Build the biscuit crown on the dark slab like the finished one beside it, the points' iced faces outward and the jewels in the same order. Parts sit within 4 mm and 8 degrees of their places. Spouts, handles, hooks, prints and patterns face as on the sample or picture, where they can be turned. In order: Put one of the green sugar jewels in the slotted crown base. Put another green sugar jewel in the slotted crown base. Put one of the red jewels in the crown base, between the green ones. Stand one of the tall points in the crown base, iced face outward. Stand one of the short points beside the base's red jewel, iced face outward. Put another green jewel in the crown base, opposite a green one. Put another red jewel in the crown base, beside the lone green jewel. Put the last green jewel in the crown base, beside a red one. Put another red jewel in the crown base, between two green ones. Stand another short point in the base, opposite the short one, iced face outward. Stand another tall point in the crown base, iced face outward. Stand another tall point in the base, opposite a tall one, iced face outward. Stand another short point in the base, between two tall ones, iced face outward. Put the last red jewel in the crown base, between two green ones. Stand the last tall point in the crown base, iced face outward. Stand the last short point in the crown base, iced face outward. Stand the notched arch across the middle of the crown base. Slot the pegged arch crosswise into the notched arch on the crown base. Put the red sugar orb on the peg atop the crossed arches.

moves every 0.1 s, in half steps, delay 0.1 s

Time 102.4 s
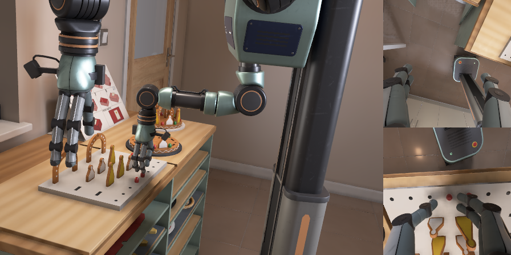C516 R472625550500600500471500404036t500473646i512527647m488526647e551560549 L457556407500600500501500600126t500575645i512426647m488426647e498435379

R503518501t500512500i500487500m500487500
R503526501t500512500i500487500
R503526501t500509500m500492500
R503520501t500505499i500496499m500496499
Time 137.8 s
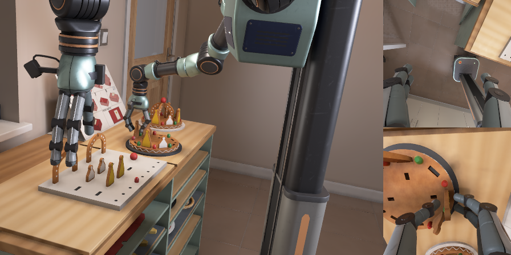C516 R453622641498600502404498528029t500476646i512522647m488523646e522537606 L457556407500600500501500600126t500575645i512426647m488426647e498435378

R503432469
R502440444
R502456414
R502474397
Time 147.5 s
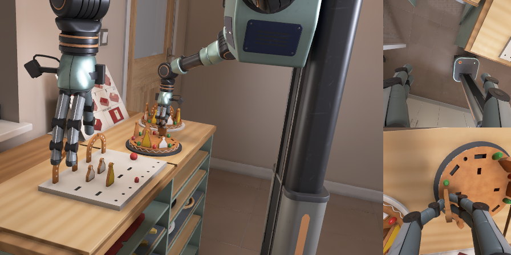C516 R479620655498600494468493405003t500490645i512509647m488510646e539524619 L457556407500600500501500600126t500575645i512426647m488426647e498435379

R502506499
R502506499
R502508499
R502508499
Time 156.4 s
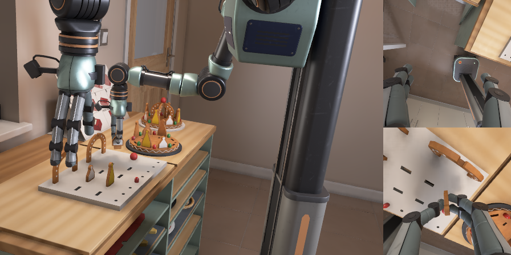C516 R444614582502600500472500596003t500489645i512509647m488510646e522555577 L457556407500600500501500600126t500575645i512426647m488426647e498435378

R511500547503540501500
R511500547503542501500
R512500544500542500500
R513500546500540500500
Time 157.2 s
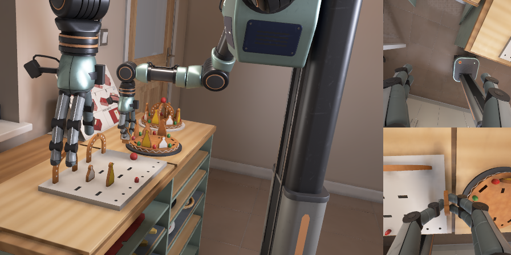C516 R448615601502600501530498595003t500489645i512509647m488510646e526549592 L457556407500600500501500600126t500575645i512426647m488426647e498435378

R512498544500540500500
R512498544502540499500
R513502546503542501500
R511504545503540501500
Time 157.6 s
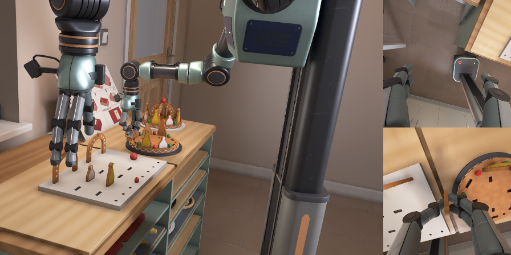C516 R450616610503600501556497583003t500489645i512509647m488510646e527546597 L457556407500600500501500600126t500575645i512426647m488426647e498435378

R512506544502540499500
R512508543502540499500
R512510543503540501500
R510510539501536502500
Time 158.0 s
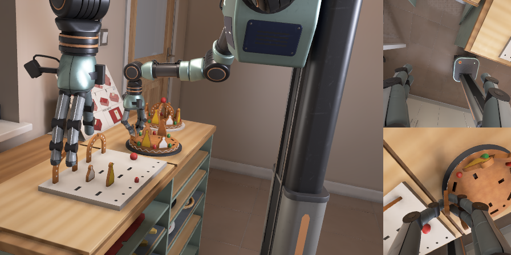C516 R453618619503600502577496563003t500489645i512509647m488510646e527543601 L457556407500600500501500600126t500575645i512426647m488426647e498435378

R509510531500530500500
R508512522502522499500
R506510511
R503508503501504502500
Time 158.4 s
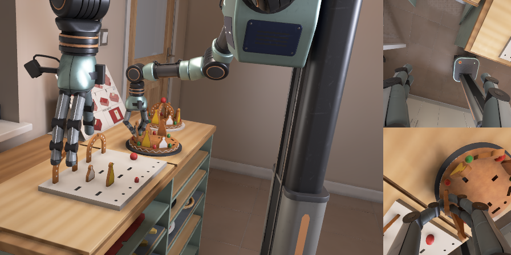C516 R454620626504600502588496547003t500489645i512509647m488510646e526541603 L457556407500600500501500600126t500575645i512426647m488426647e498435378

hold
R502500499500500500500
hold
hold
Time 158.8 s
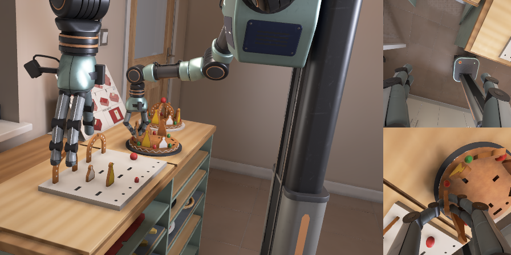C516 R454621626503600502589496546003t500489645i512509647m488510646e526542603 L457556407500600500501500600126t500575645i512426647m488426647e498435378

hold
hold
hold
R503498497
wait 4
R504502499501502502500
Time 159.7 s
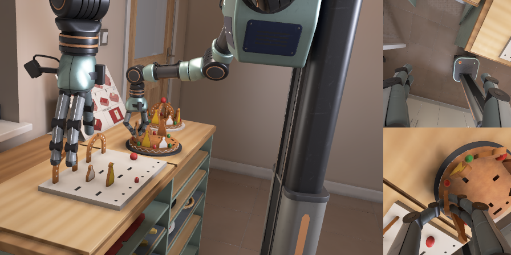C516 R454621625503600502588496547003t500489645i512509647m488510646e526542603 L457556407500600500501500600126t500575645i512426647m488426647e498435378

R504506499
R504508499
R502508499
R502508499
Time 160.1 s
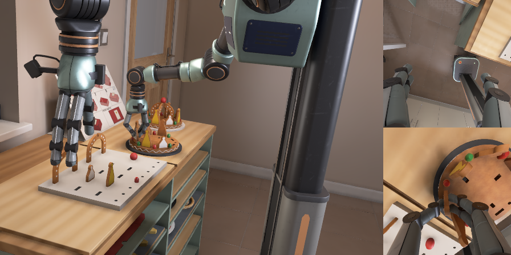C516 R454623625503600502589497546003t500489645i512509647m488510646e526542602 L457556407500600500501500600126t500575645i512426647m488426647e498435378

R502508499
R503508501
R502508499
R502506499
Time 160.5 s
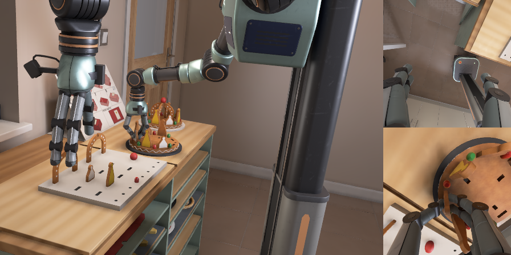C516 R454625625503600502589497546003t500489645i512509647m488510646e526543601 L457556407500600500501500600126t500575645i512426647m488426647e498435378

R502506499
hold
hold
hold
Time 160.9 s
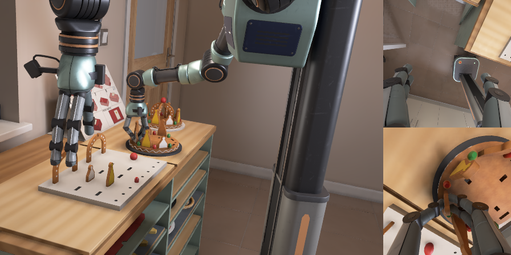C516 R454626625503600502589497546003t500489645i512509647m488510646e525543601 L457556407500600500501500600126t500575645i512426647m488426647e498435378

Rt500506498i500495499m500496499
Rt500500499i500499500m500499500
Rt500498500i500501500m500501500
R502500499t500497500i500503500m500503500
Rt500497500i500504500m500504500
Rt500492500i500510500m500508500
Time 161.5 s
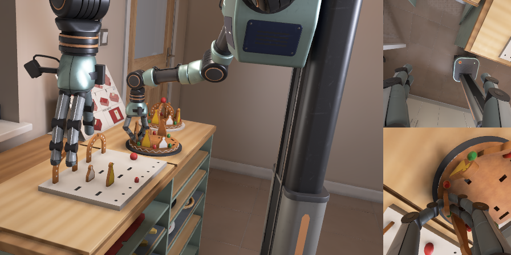C516 R454626625503600502589497546007t500487645i512510647m488511647e525543601 L457556407500600500501500600126t500575645i512426647m488426647e498435378

Rt500487500i500515499m500513500
hold
Ri500508500
hold
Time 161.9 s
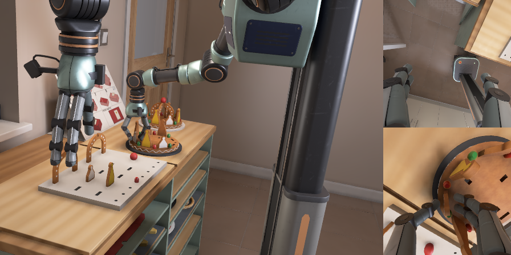C516 R454626625503600502589497546029t500476645i512523646m488522647e525543600 L457556407500600500501500600126t500575645i512426647m488426647e498435378

hold
Rm500501500
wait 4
R502492499
R502482499
R503466497
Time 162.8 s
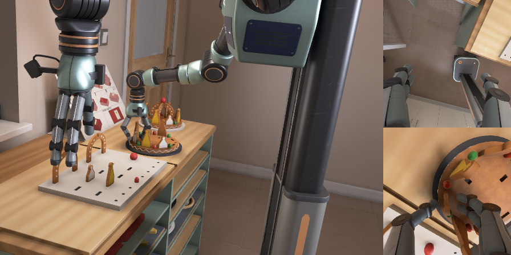C516 R454626625503600502589497546036t500473645i512526647m488526647e525543601 L457556407500600500501500600126t500575645i512426647m488426647e498435378

R505446490498496501500
R505430474498490501500
R508422454498482501500
R510432430498476501500
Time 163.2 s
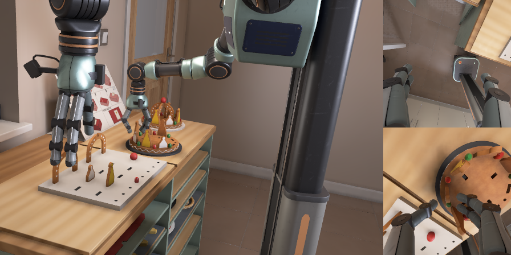C516 R454616623502600502587497549036t500473645i512526647m488526647e529540605 L457556407500600500501500600126t500575645i512426647m488426647e498435378

R512456412498472501500
R511490404498470501500
R510522402498470501500
R509546411498470501500
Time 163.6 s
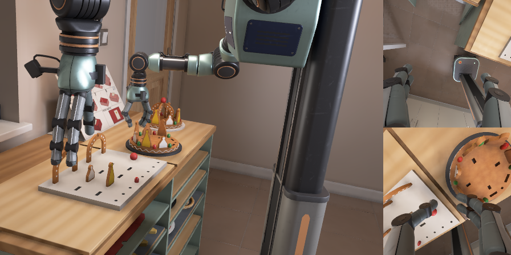C516 R456607607501600501577498564036t500473645i512526647m488526647e535541604 L457556407500600500501500600126t500575645i512426647m488426647e498435379

R509560426498472501500
R509554450498480501500
R505538468498488501500
R503518486498494501500
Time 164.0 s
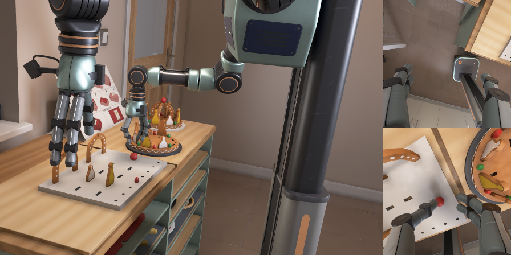C516 R458618591500600500563499577036t500473645i512526647m488526647e537551590 L457556407500600500501500600126t500575645i512426647m488426647e498435379

R502508495
hold
hold
hold
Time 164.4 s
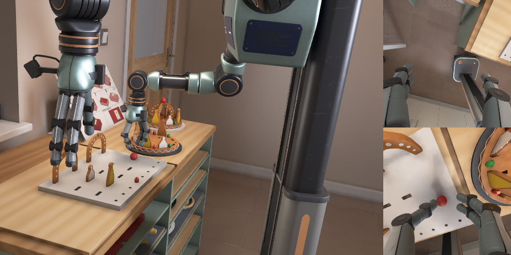C516 R458621589500600500561500579036t500473645i512526647m488526647e537552588 L457556407500600500501500600126t500575645i512426647m488426647e498435379

B500504498
B499517492
B497533484
B496547478
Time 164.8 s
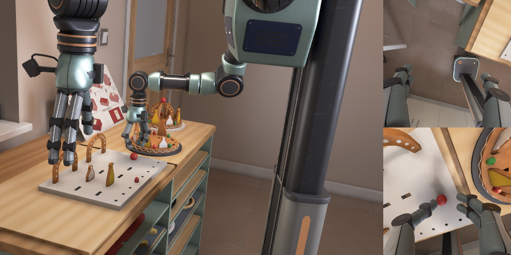C516 R459621588500600499562501578036t500473645i512526647m488526647e538552586 L456555406500600499502501600126t500575645i512426647m488426647e497435377

B496549478
B497545480
B498530487
R500504513
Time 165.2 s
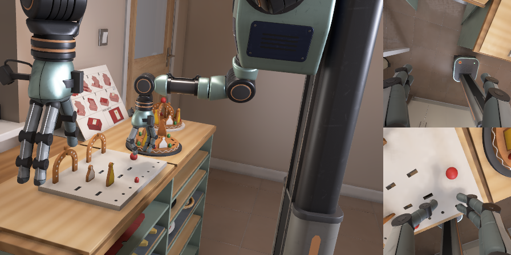C516 R467619571500600500567500574036t500473645i512526647m488526647e545553567 L452556389500600501508499600126t500575645i512426647m488426647e492436361

hold
hold
hold
hold
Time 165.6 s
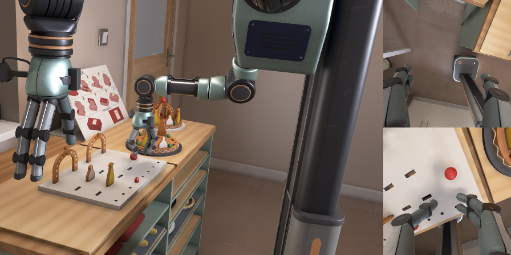C516 R467621574500600499567501574036t500473645i512526647m488526647e545552565 L451555393500600499509501600126t500575645i512426647m488426647e490434360

hold
hold
hold
hold
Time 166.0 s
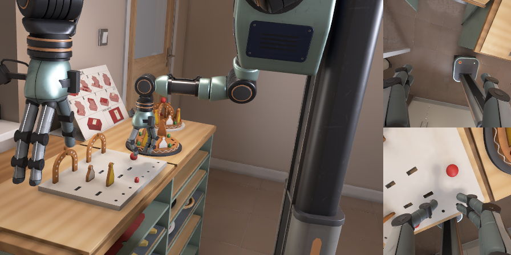C516 R467620571500600500567500574036t500473645i512526647m488526647e546552565 L452556390500600501509499600126t500575645i512426647m488426647e490435359

hold
R503498488500494500500
R502494462500486500500
R503490430500478500500
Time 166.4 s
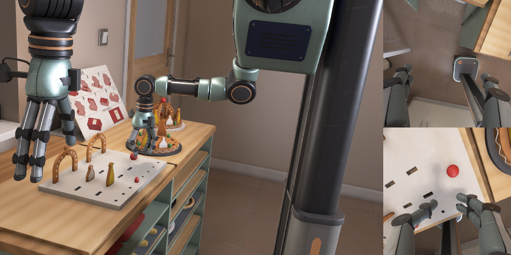C516 R467620571500600499565500576036t500473645i512526647m488526647e546553564 L452556391500600500509500600126t500575645i512426647m488426647e490435359

R503490406500468500500
R504498395501462502500
R503506393500462500500
R504516405500466500500
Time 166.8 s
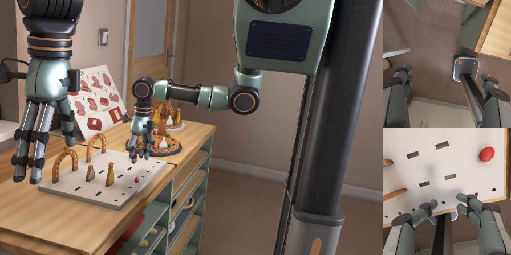C516 R467620551500600500546500589036t500473645i512526647m488526647e547558550 L452556390500600500509500600126t500575645i512426647m488426647e490435359

R502520424500472500500
R503522450500482500500
R502516475500490500500
hold
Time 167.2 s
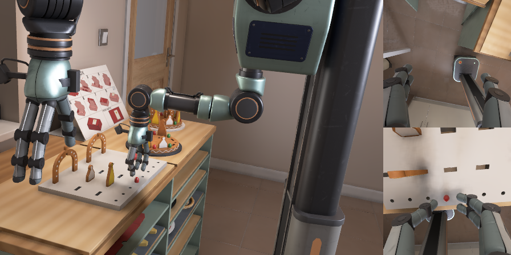C516 R467624537500600500530500595036t500473645i512526647m488526647e546561532 L452556390500600500509500600126t500575645i512426647m488426647e490435359

R503504501
hold
hold
hold
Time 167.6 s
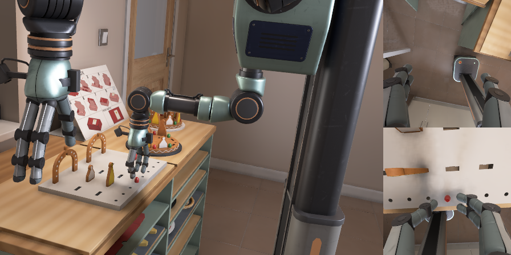C516 R467625537500600500529500596036t500473645i512526647m488526647e546561530 L452556391500600500509500600126t500575645i512426647m488426647e490435359

R502506499t500504500i500495500m500496500
R504518500t500511500i500487500m500488500
R504526500t500511500m500488500
R504526500t500511500i500489500m500488500
R503518501t500503499i500497499m500497499
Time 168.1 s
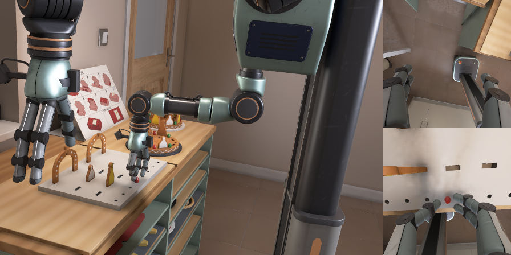C516 R468628537500600500529500596019t500481645i512517647m488518647e546561530 L452556390500600500509500600126t500575645i512426647m488426647e490435359

R503510501t500502500i500496499m500497499
Rt500501499m500498499
R503500501498500501500t500505499i500495499m500496499
Rt500508497i500494498m500494498
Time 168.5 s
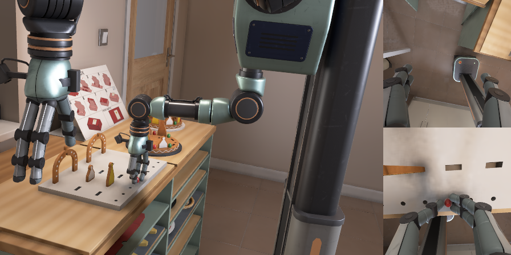C516 R468631537500600500529500596009t500486645i512512646m488513646e546561530 L452556391500600500509500600126t500575645i512426647m488426647e490435359

Ri500494498m500494498
hold
R502498499m500494498
R502490499
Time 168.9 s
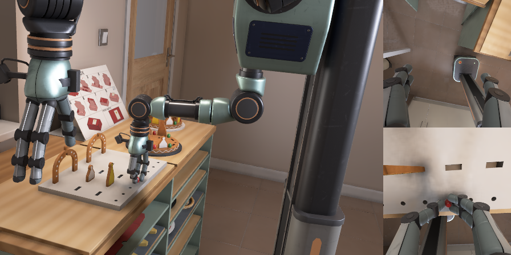C516 R468631537500600499529501596005t500488644i512509646m488511646e547561531 L452556391500600500509500600126t500575645i512426647m488426647e490435359

R503476501
R502456504
R504440509500498500500
R508432527500494500500
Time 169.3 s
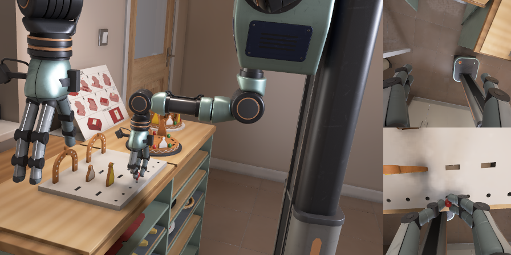C516 R468625537500600499529501596005t500488644i512509646m488511646e547561531 L452556391500600500509500600126t500575645i512426647m488426647e490435359

R517438550500490500500
R524456579500486500500
R529474601500482500500
R531488614500478500500
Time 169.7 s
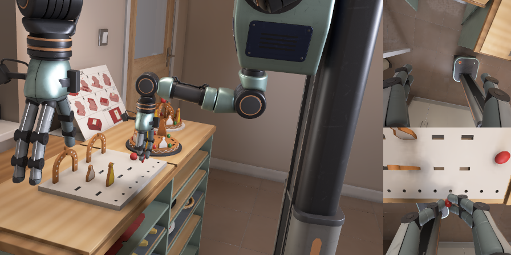C516 R471614549500600500522500598005t500488644i512509646m488511646e550559543 L452556390500600500509500600126t500575645i512426647m488426647e490435359

R534494616500476500500
R534498615500478500500
R533498613500478500500
R534498615500478500500
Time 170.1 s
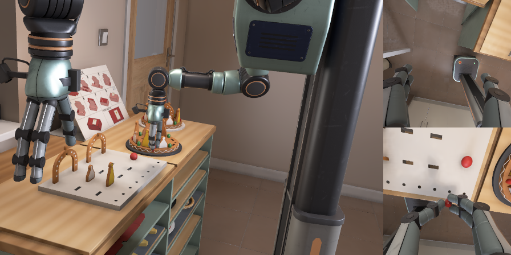C516 R478613572500600500506500600005t500488644i512509646m488511646e556548571 L452556391500600500509500600126t500575645i512426647m488426647e490435359

R533498613500478500500
R533500613500478500500
R534500615501478502500
R532498611501478502500
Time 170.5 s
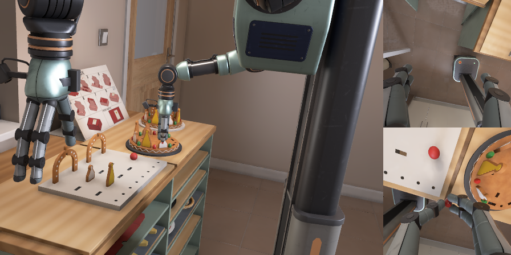C516 R484613596500600499490501599005t500488644i512509646m488511646e559529591 L452556391500600500509500600126t500575645i512426647m488426647e490435359

R533500613500478500500
R534504610500478500500
R533512608501478502500
R529526599503480501500
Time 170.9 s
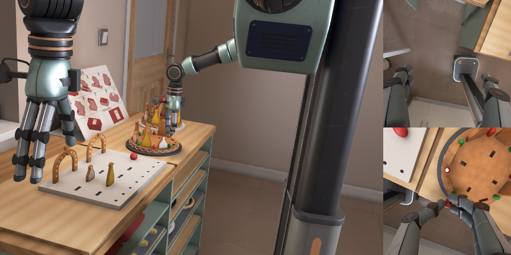C516 R490614619500600499474501597005t500488644i512509646m488511646e558517599 L452556391500600500509500600126t500575645i512426647m488426647e490435359

R526540585502480499500
R520544561500484500500
R514540540500488500500
R508524518
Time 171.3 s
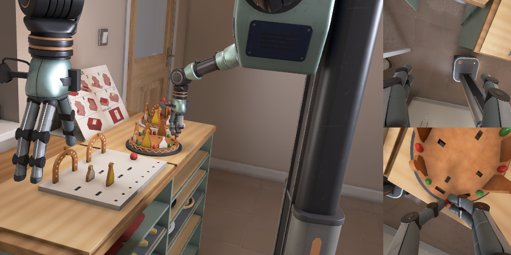C516 R495622635499600499463501593005t500488644i512509646m488511646e553524596 L452556391500600500509500600126t500575645i512426647m488426647e490435359

R504510505
R502502499
hold
hold
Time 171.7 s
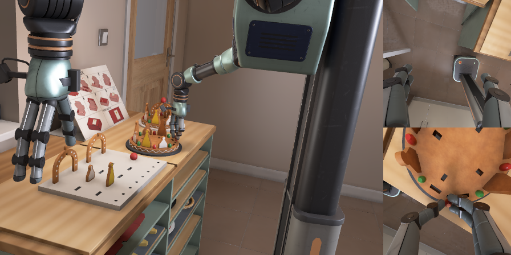C516 R495625637500600499461501592005t500488644i512509646m488511646e550527594 L452556391500600500509500600126t500575645i512426647m488426647e490435359

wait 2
R500500500502500499500
R499502498504500500500
R499502498
R501502497
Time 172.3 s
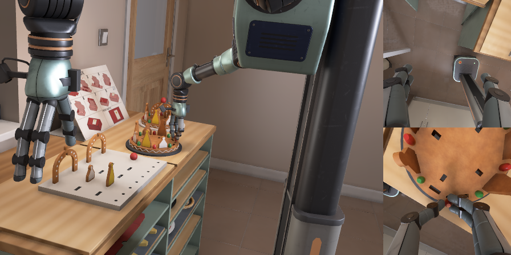C516 R495625637500600501461499592005t500488644i512509646m488511646e550528594 L452556391500600500509500600126t500575645i512426647m488426647e490435359

R500504500
R502508499
R502508499
R502508499
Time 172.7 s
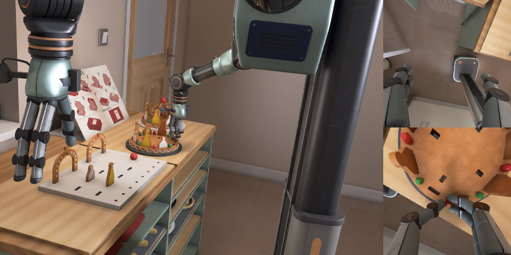C516 R495627637500600501461499592005t500488644i512509646m488511646e549529593 L452556391500600500509500600126t500575645i512426647m488426647e490435359

R502508499
R502508499
R502504499
hold
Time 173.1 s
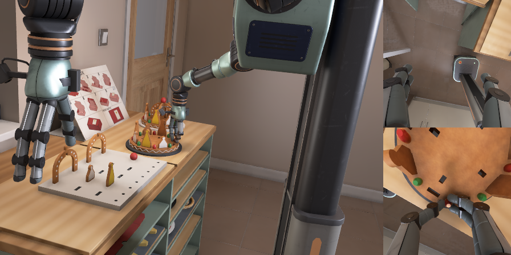C516 R495629637500600501461499592004t500488644i512509646m488511646e548530592 L452556391500600500509500600126t500575645i512426647m488426647e490435359

hold
Rt500504498i500498499m500495498
R502500499t500501500i500499500m500498500
Rt500499500i500501500m500501500
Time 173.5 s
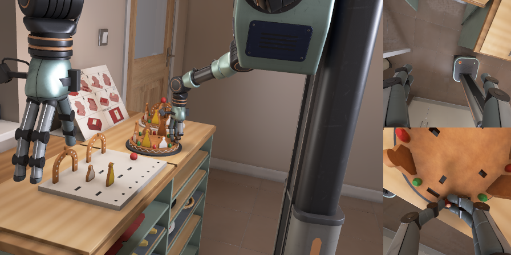C516 R495629637500600501461499592005t500488644i512509646m488511646e548531592 L452556391500600500509500600126t500575645i512426647m488426647e490435359

Rt500498500i500502500m500502500
Rt500497500i500504500m500504500
Rt500495500i500505500m500505500
Rt500485501i500516501m500514501
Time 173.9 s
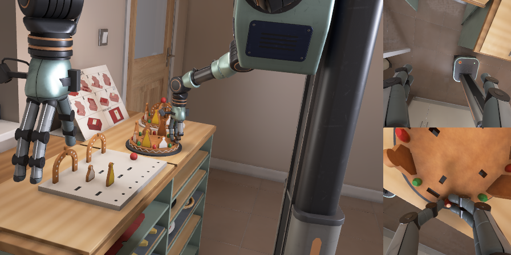C516 R495629637500600501461499592009t500486644i512511646m488513646e548531591 L452556391500600500509500600126t500575645i512426647m488426647e490435359

Rt500483501m500516500
Rt500483501m500516500
Rt500488501i500506500m500509500
Rt500492500i500504500m500501500
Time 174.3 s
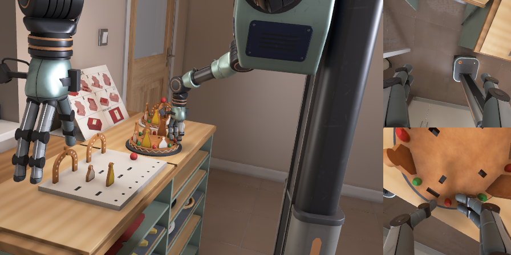C516 R495629637500600501461499592039t500470645i512524646m488529646e548531591 L452556391500600500509500600126t500575645i512426647m488426647e490435359

Rt500498500i500501500m500500501
Rt500505500i500496500m500497500
Rt500510499i500494499m500495499
Rt500511499i500493499m500494499
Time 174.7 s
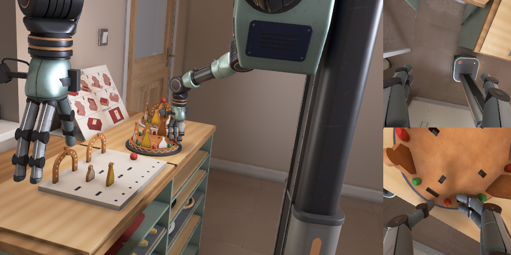C516 R495629637500600501461499592041t500468645i512525646m488529646e548531591 L452556391500600500509500600126t500575645i512426647m488426647e490435359

R502490499m500494499
R498478496500498500500t500506499m500495499
R493460481500494500500t500496501i500506501m500502501
R487448462500490500500
